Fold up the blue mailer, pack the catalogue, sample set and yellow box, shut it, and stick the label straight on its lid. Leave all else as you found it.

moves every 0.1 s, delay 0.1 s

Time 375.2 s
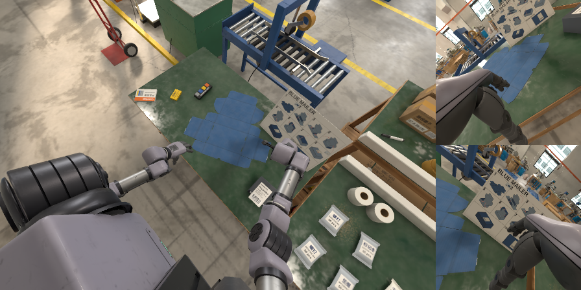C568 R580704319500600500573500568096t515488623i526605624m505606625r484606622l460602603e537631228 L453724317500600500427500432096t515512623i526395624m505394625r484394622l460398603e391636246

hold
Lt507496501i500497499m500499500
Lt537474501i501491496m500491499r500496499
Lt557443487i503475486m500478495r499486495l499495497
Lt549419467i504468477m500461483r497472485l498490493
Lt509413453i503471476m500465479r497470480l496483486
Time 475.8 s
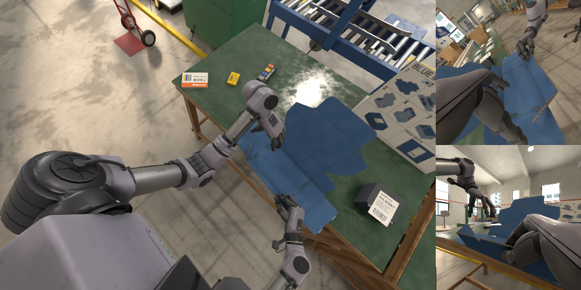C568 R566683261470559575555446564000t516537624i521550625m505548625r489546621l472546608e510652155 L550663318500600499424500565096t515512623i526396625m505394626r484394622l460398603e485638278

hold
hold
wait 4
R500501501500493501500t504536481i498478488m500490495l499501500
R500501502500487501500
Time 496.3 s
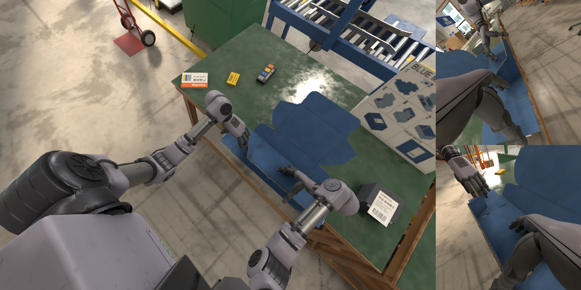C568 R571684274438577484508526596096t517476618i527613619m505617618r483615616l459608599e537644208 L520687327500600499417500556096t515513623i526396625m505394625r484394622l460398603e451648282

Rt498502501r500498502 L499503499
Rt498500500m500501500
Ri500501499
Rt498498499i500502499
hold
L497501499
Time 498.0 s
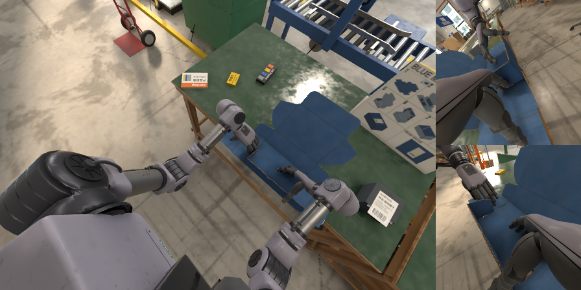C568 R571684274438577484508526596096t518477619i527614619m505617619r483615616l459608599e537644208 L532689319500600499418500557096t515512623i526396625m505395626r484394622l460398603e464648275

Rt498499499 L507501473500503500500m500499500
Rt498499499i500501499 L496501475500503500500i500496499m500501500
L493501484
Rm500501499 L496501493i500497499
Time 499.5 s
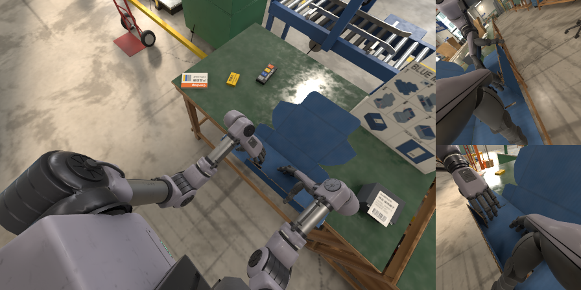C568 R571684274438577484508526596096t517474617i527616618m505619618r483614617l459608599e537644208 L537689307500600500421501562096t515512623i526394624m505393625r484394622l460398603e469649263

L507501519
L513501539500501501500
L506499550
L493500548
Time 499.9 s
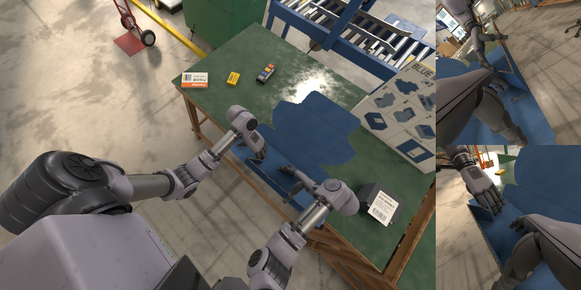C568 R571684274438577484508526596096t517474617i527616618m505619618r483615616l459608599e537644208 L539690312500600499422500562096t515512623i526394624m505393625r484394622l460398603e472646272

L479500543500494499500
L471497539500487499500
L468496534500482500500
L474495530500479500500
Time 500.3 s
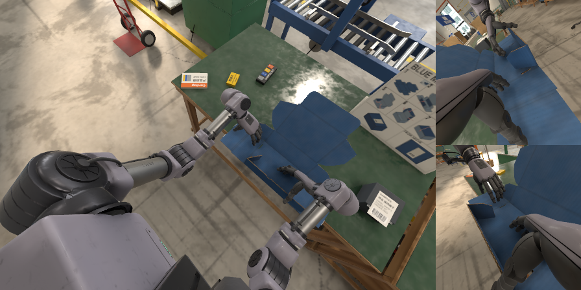C568 R571684274438577484508526596096t517474617i527616618m505619618r483614617l459608599e537644208 L535689333500600499418500557096t515512623i526394624m505394625r484394622l460398603e466643288

L493496532501479500500
L513499534501482500500
L529500530500487500500
L533502518500492500500
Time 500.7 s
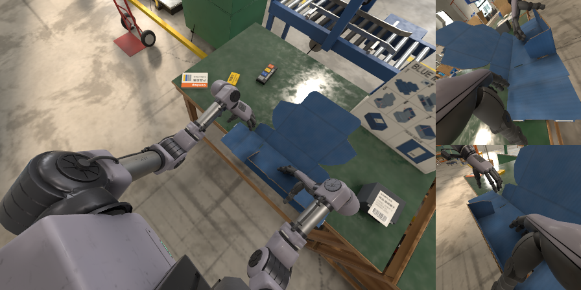C568 R571684274438577484508526596096t517474617i527616618m505619618r483614616l459608599e537644208 L531687350500600499404500527096t515512623i526394624m505394625r484394622l460398603e461641295

L526503494501501500500
L512505473501509500500
L497507460500515500500
L487510451499518501500
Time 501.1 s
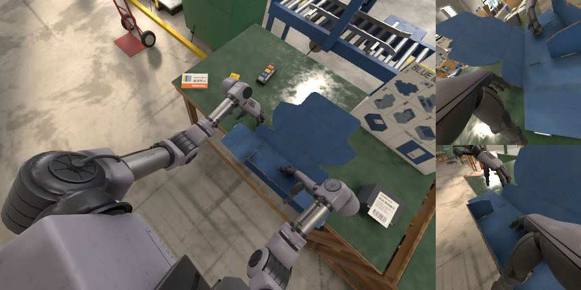C568 R571684274438577484508526596096t517474616i527616618m505619618r483612617l459608599e537644207 L541686352500600501403500525096t515512623i525407627m505394625r484394622l460398603e471638295

L487510447499521501500i502480495
R492513492494498505500 L492511446499524501500i503475494
L495505454500520501500i502485494
L500502459500514501500i500496498
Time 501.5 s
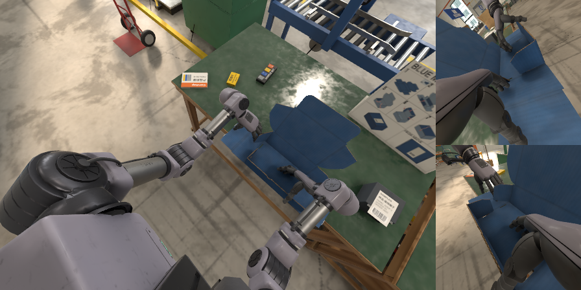C568 R571684274438577484508526596096t517474617i527616618m505619618r483615616l459608599e537644208 L536689333501600500415501552096t515512623i526393624m505394625r484394622l460398603e467644286

L512502460500508501500i500505502
L520502466i499505502m500499500
L524502480499502501500i500503501
L525500494
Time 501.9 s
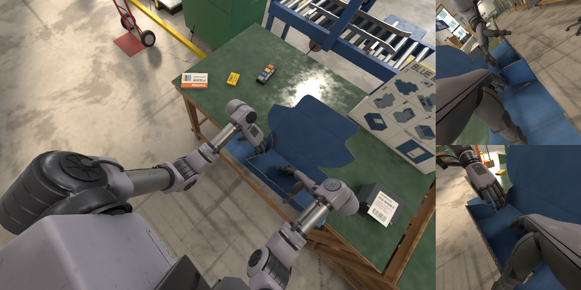C568 R571684274438577484507526596096t517474617i527616618m505619618r483613617l459608599e537644208 L541689318500600500421500562096t515512623i526395624m505394625r484394622l460399604e472646274

L516499501
hold
hold
hold
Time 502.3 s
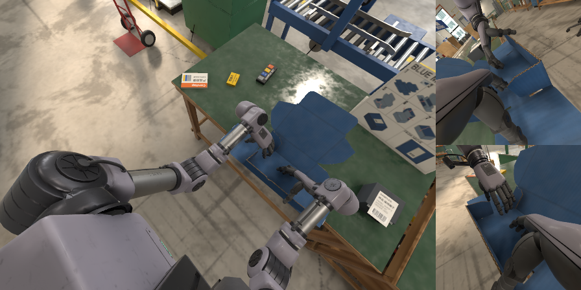C568 R571684274438577484507526596096t517474617i527616618m505619618r483612617l459608599e537644208 L548689317500600500422500563096t515512623i526398626m505393625r484394622l460398603e479643275

hold
L497500498
L491496493498499498500
L485489488496498495500t500498501i500499500m500502500r500502500l500501501
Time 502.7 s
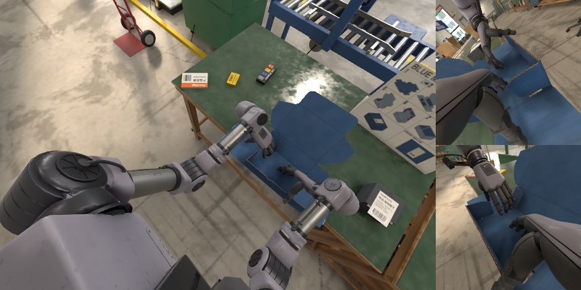C568 R571684274438577484507526596096t517474617i527616618m505619618r483613617l459608599e537644208 L548689317500600500422500563096t515512623i526398626m505393625r484394622l460398603e479643275

L482475491495498491500t500497501m500501500r500503500l500502501
L485463497495498488500t500487503i500505501m500504500r501506500l501505502
L487458501495498487500t500474504i499513503m500508501
L489460501495499487500t501460502i498521503m500513501
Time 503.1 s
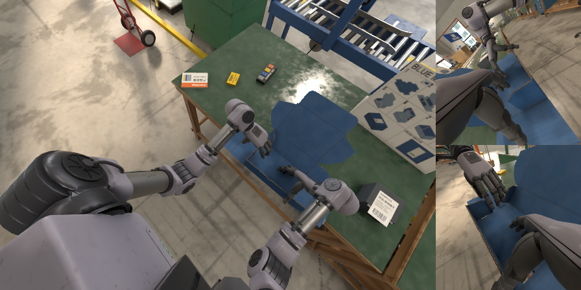C568 R571684274438577484507526596096t517474617i527616618m505619618r483613617l459608599e538644208 L543678314514599494421514560096t515508624i525399626m505395625r484398622l461402606e468647274

L492475500496500492500t500507498i500496499m500501500
L496491499t500515498i501491498m500499499
Lt500524497i501488497m500496499
L499501499
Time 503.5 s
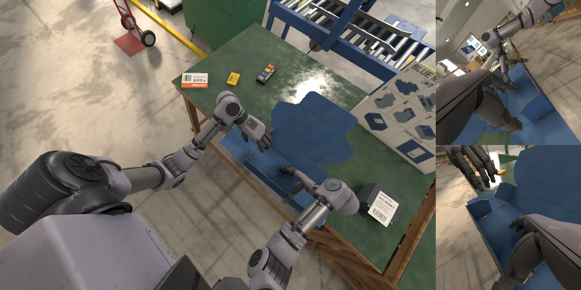C568 R571684274438577484507526596096t517474617i527616618m505619618r483613617l459608599e538644208 L540666314525596490423527558078t515496626i525404627m505402626r484400622l462406607e460648278

Li500499499
hold
L499501500
hold
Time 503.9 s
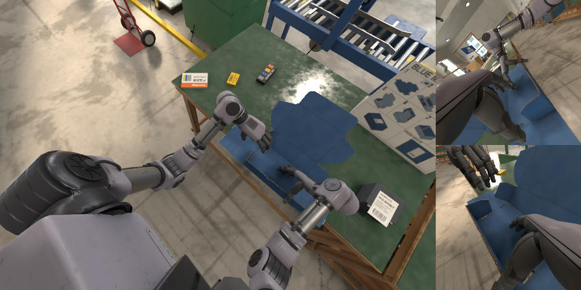C568 R571684274438577484507526596096t517474617i527616618m505619618r483613617l459608599e537644208 L541667314525596489423527558089t515505624i525401625m505401625r484400622l462406607e460648278

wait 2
Lt505497501i500497499m500499500
Lt533478500i501490497m500490500r500497500l499496498
Lt555450488i503471486m500476497r499485497l499493497
Lt550426468i504463477m500459486r497472490l496482489
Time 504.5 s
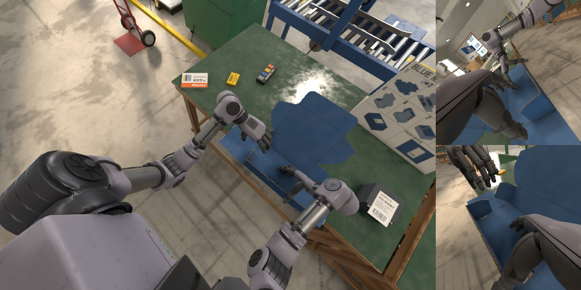C568 R571684274438577484507526596096t517474617i527616618m505619618r483613617l459608599e537644208 L541667314525596489423527558088t526500626i526397624m505398625r484400622l462406607e460648278

Lt515418454m500463482r496465481l495477483
Lt484437461m500477485l495480482
Li501495494m500490491
Li501496495m500494494r499493492
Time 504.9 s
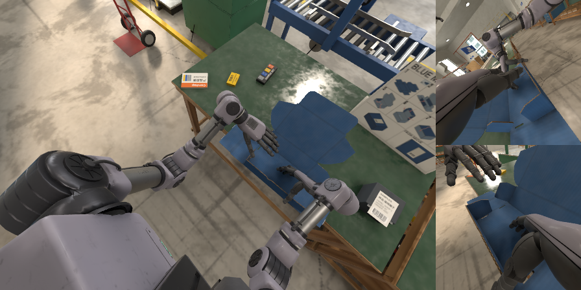C568 R571684274438577484507526596096t517474617i527616618m505619618r483613617l459608599e537644208 L541667314525596489423527558044t576418587i530362603m505356610r481366608l458388596e460648278

hold
L501506502495499500500m500497497
L504517508486497501500
L505525513479495502500
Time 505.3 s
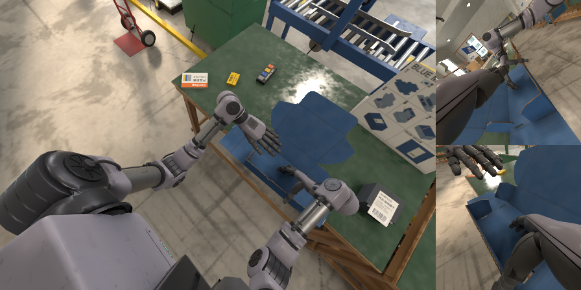C568 R571684274438577484507526596096t517474617i527616618m505619618r483613617l459608599e537644208 L541668315526596487423528557029t556396574i530357597m505348603r480356597l456381589e460648279

L505527514477494502500
L504527512479495501500
L503529509483496501500
L500527503490497499500
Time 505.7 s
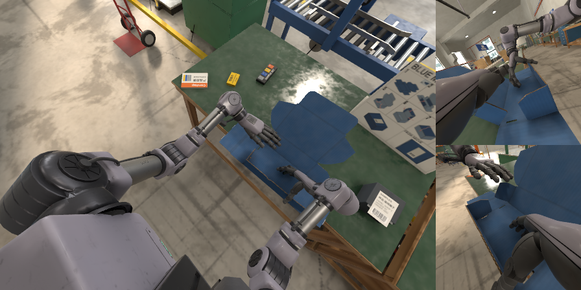C568 R571684274438577484507526596096t517474617i527616618m505619618r483613617l459608599e537644208 L544678319525588459419542540029t556396574i530357597m505347602r480356597l456381589e461643290

L496521495498498497500
L492517487504499496500
L489516480507500495500l500499498
L487517477508500494500l500499498
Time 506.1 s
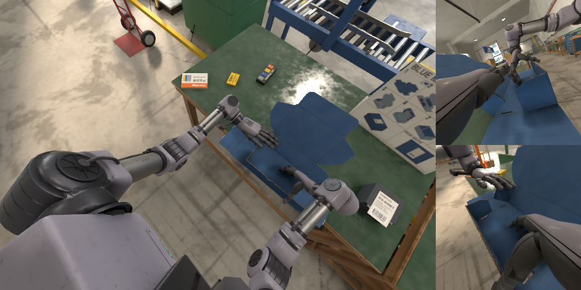C568 R571684274438577484507526596096t517474617i527616618m505619618r483612617l459608599e537644208 L545686319530583453419548534029t556396574i530357597m505347602r480356597l456379587e461643291

L486519479507500495500l500500499
L489520484505500495500
L495522491501500495500l500501500
L498519496498500497500l500501501
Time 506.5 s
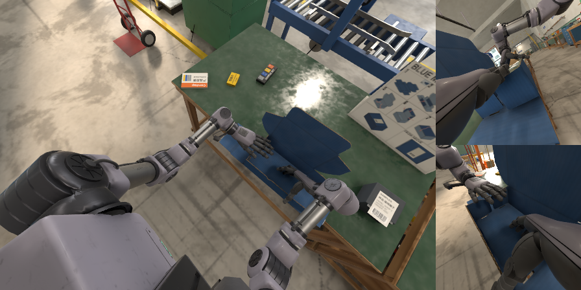C568 R571684274438577484507526596096t517474617i527616618m505619618r483613617l459608599e538644208 L541692312541584465426553541029t556396574i530357597m505347602r480356597l455376583e452648282

L496517497t500500501
Ll500502501
Lt499500501l500502500
Lt499500501l500501500
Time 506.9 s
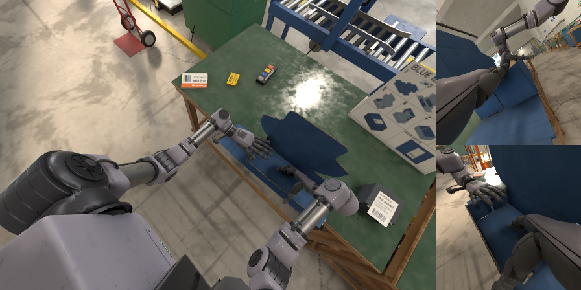C568 R571684274438577484507526596096t517474616i527616618m505619618r483612617l459608599e537644208 L542693311546581464430558541029t556396573i530357597m505347602r480356597l455376583e452648283

R493506492494499505500 Lt500501501l500500498
R494494491496498506500 Ll501503502
R495479488502498506500 Lt497500503l501502502
R499464484512499503500t499500500i500502499r499506496l499506495 Ll501503504
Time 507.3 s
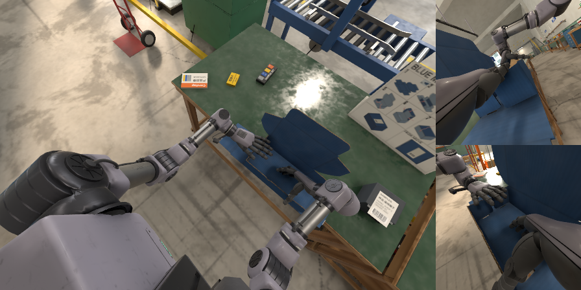C568 R570683273437576483506527596096t516474617i527616618m505619618r483614617l459608599e538644207 L542693311544581463428557540029t559396573i530357597m505347602r480356597l455375580e453648283

R503464474516498501500 Lt496500502l501503505
R503477470512496501500i500502499 Lt494499502
R502490481 Lt494499502l501504506
hold
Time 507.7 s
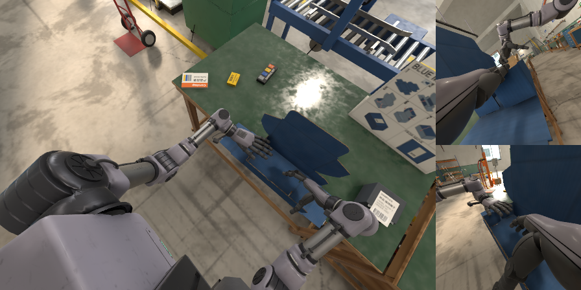C568 R571669264435576494501508600096t515474616i527618617m505619618r483619614l458614594e541648194 L541693311545581463429558540029t556396574i530357597m505347602r480356597l455376581e453648283

R499500499500499501500 Ll501504506
Ll501504505
Ll501504505
Ll501503504
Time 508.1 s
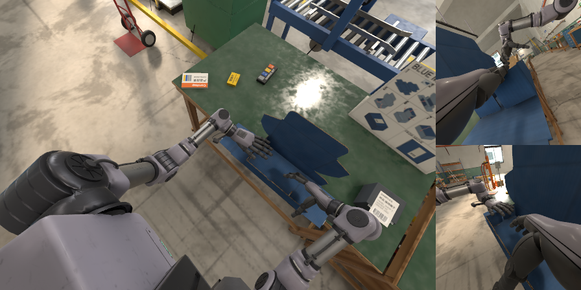C568 R571669262435575494500507600096t515474616i527618617m505619618r483620614l458614594e542648192 L541693311545581463429558540029t555396574i530357597m505347602r480356597l455377583e453648283

L499500499500500500500
hold
Lt499500501l501503503
L501503499l500501502
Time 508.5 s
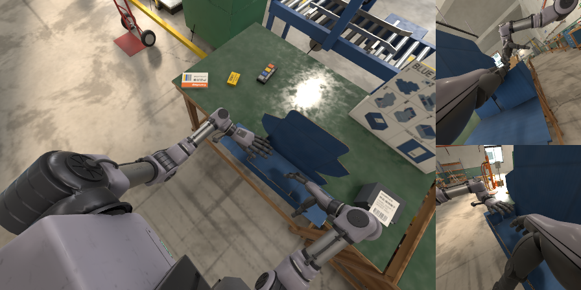C568 R571669262434575494500508600096t515474616i527618617m505619618r483620614l458614594e542648192 L541692311545581463429558540029t553396575i530357597m505347602r480356597l456379586e452648283

Lt501500501l500501501
R501499497502500499500 L499506498l500499500
R505494492507499498500 L499513498501500502500t498499500l500501501
R509490483511497495500t500503501i500498501m500498501r500498502l500498502 L499519497502499504500t494498500l500501500
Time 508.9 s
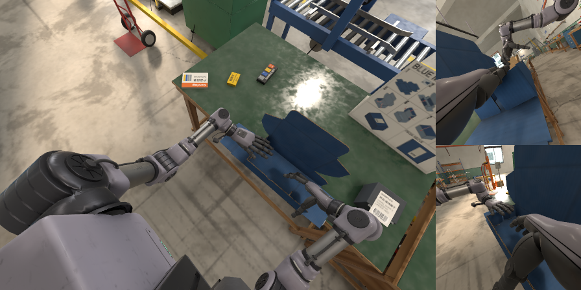C568 R571668262435576495500506600096t515474616i527618617m505619618r483620614l458614594e542648191 L542692311546581462429559540030t556397576i530357597m505347602r480356597l456379587e452648283

R510492469512493491500t500504502m500499500 L498519496t500499500
R509497459510489488500t501500500i500499500r500497502 Lt496498500l500501501
R508502460508488484500t500503500i500497502m500497502r500496502l501498502 Ll500500501
R507505465508489482500t500503501i500497503m500496503r501494503l501495503 Lt497499500l500501501
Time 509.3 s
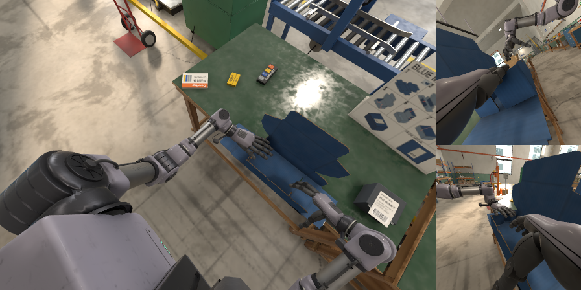C568 R575665251445584502489490599096t515477618i527617617m505618618r483617616l458612596e547649175 L542693311545581463429557540028t555396574i530357597m505347602r480356597l456377584e453648283

R506507466507490482500t500505502i500497503m500496503l501495503 Ll501503504
R507508465506490482500t500505503i499495503m500496503r501495503l501495503 Lt501501501
R507508466506490482500t500503502i499493504m500496503r500496503l501496503 Ll501502503
R506511467506489482500t500504502i499493504m500495503r500496503 Lt502502501l501504505
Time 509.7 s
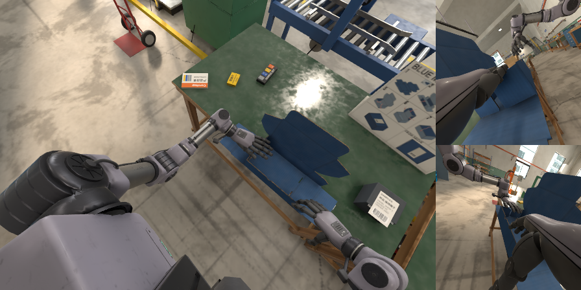C568 R580668236470595506470485594096t515481619i527613621m505613621r483611619l459607600e549647156 L542693311545581463429558540028t553395574i530357597m505347602r480356597l455376582e453648283

R505520470503488483500t500505503m500495503r500496502l501497502 Lt502502501
R504531475499487485500t500505502m500499500 Ll501504506
R501541484495488490500t500513503i499493502m500496500r500499500l500499501 Ll501505506
R499542491492490494500t500502501i500499500m500499501 Lt504502502
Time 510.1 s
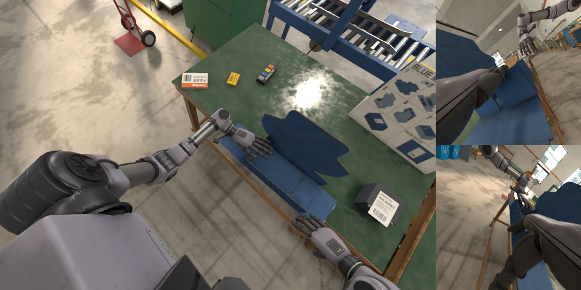C568 R583677224495600507450491586096t515486622i526606624m505608625r484606622l460603602e547643142 L542693311545581463429558540028t553395574i530357597m505347602r480356597l455376583e453648283

R498524496495494497500m500499501 Lt505503502l501506507
Ri500504499
hold
hold
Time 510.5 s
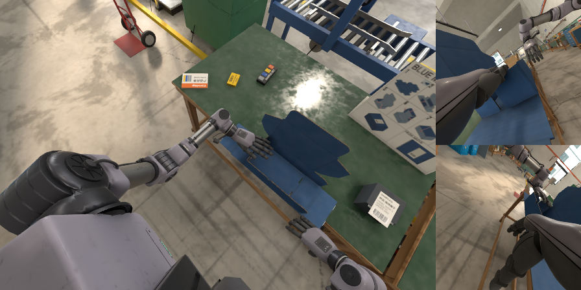C568 R584689222500600501441499581096t515489623i526605624m505607625r484606622l460602603e541648150 L542693312545581464429557540029t553396574i530357597m505347602r480356597l456377585e453648283

Lt505503502l501504505
R499500498499500500500 Lt506503502
R498500497 Ll501504504
R497501496
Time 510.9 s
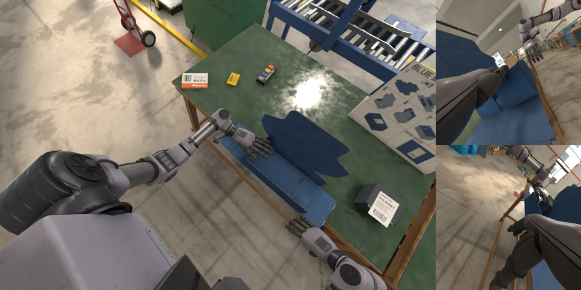C568 R584688222500600500441500581096t515488623i526606624m505606625r484606622l460602603e541648150 L542693312545581464429558540029t554396575i530357597m505347602r480356597l455377584e453648283

Lt503502501
R499500497 Lt503502501l501505505
hold
Lt503501501
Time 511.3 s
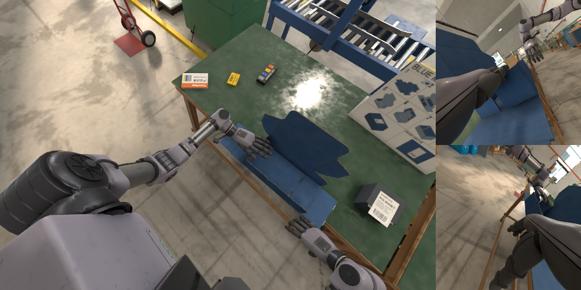C568 R583688222500600500441500581096t515488623i526606624m505606625r484606622l460602603e541648150 L542693312545581464429558540029t554396575i530357597m505347602r480356597l456378585e453648283

R504501506 Ll501505505
R515503520500498500500 Lt503501501l501505505
R522503532500497500500 Lt505502501l501505505
R521502535
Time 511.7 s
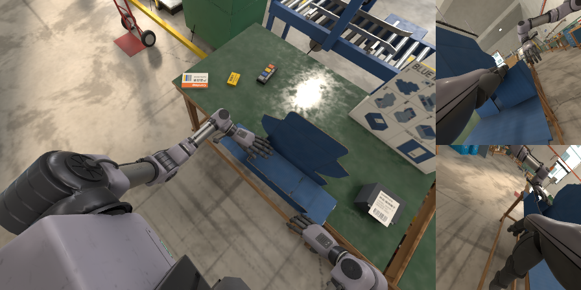C568 R586689226500600500440500580096t515488623i526606624m505606625r484606622l460602603e542649157 L542693311545581463429558540029t554396574i530357597m505347602r480356597l456380587e453648283

R517502536500499500500 Lt505503501l501503504
R513501539 Lt503502501
R508500541 Ll501502503
R502500540500499499500 Ll501502502
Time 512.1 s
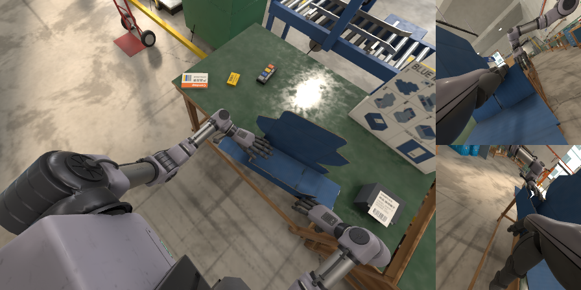C568 R594690243499600500439499579096t515488623i526606624m505606625r484606622l460601604e547649180 L542693311545582464428557540029t555396574i530357597m505347602r480356597l456380588e453648283

R492500539500498499500 Ll500501501
R481500535500496500500 Ll500500501
R469502526500495501500r499510497 Ll500499500
R462503511500495500500m500508499r499513497
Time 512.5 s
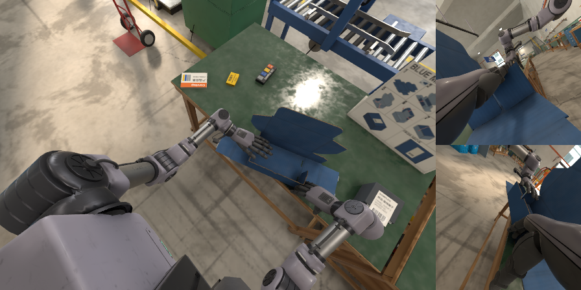C568 R594689259500600500437500578096t515488623i526606624m505601626r485594625l460602603e546646196 L542693312545581464428558539029t555396574i530357597m505347602r480356597l456379587e452648283

R470502499500496500500m500507499r499515496 Ll500499499
R478503499m500508498r498518496 Lt502501501l501500500
Rr498520495 Lt501501501
Rm500506498r498522493 Lt499500501l500500499
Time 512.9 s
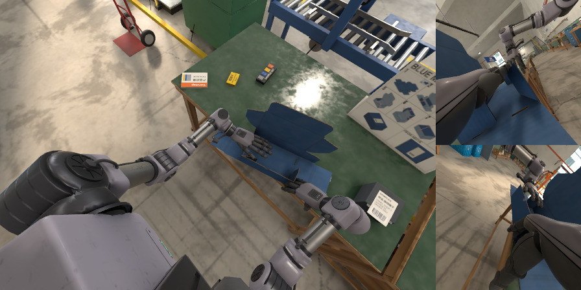C568 R585689261500600501436499577096t515488623i526606624m505605626r485592625l460602603e539648197 L542693312546581464428558539030t559397574i530357597m505347602r480356597l456379587e452648284

Rr498524492 Ll500500499
Rm500507498r497526491 Ll500499499
R500502510499496500500r497528490 Ll500498498
R519502519499495500500r497529489 Lt499501502l500498498
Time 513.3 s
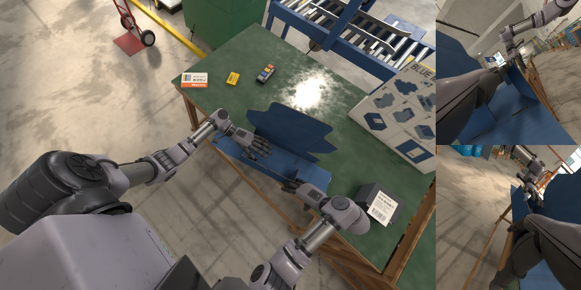C568 R585689260500600501436500577096t515488623i526606624m505606625r485594625l460602603e539648197 L542693312546581464428558539030t558397574i530357597m505347602r480356597l456379587e452648283

R535502520r497530488 Lt500501501
R544500509m500501500r497528487 Lt503502501l500499499
R545498491500501499500m500499500 Lt506502501
R544498477500508499500m500497501r500496502 Lt510504501
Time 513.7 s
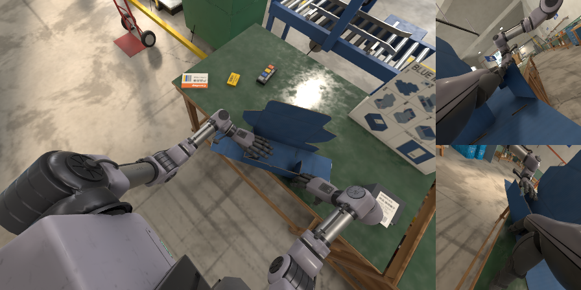C568 R597690266499600500433499574096t515488623i526606624m505611624r483618617l460602603e554640204 L542693312546582465428557539027t548394575i530357597m505347602r480356597l456378585e452648282

R538497470500515499500m500496501r502482509 Lt511504501l500500499
R533496469500520500500m500496501r502481509
R532496482500522500500r501488505 Lt512504500l501500500
R534498503500520500500 Lt511505500
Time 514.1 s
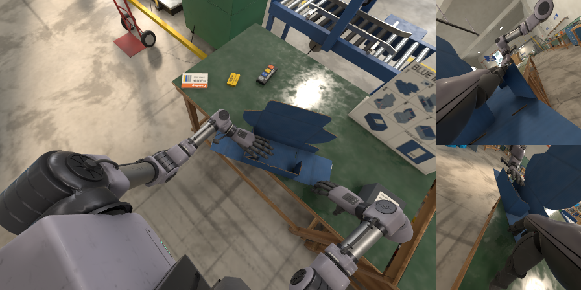C568 R617688257500600500449500586096t515488623i526606624m505607625r483612620l460602603e564637195 L542693312545582465428557539027t550394575i530357597m505347602r480356597l456377584e452648282

R532499522500515500500r500498501 Lt511505500
R526500533500511499500 Lt513506500
R507502531 Lt511504500l500501501
R483504520499496499500 Lt512505500
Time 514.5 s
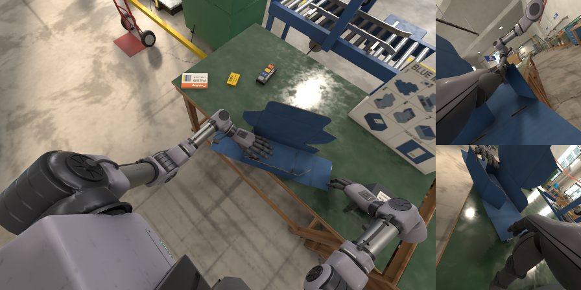C568 R631687264499600501471499596096t515488623i526606624m505606625r484607622l460602603e572628203 L542694312545582465427557539028t552395574i530357597m505347602r480356597l456377584e452648282

R467506504500489500500 Lt512505501
R463506486500485500500
R463505478500482500500 Lt509504501l500501501
R461505480500479500500 Lt508505501
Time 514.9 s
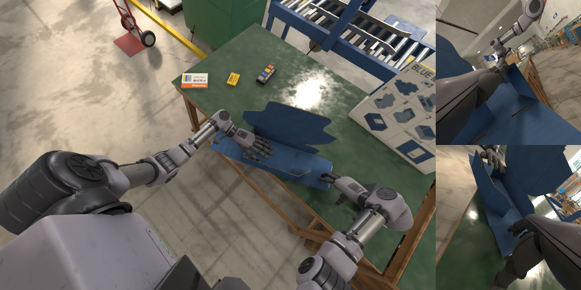C568 R621688267500600500459500591096t515488623i526606624m505606625r484606622l460602603e566632204 L542694312545582465427556539029t556396574i530357597m505347602r480356597l456378585e453648282

R459504486500480500500
R458503492499483501500 Lt507504501l500500501
R459502501499489501500
R463501512500495501500 Lt507503501l500499500
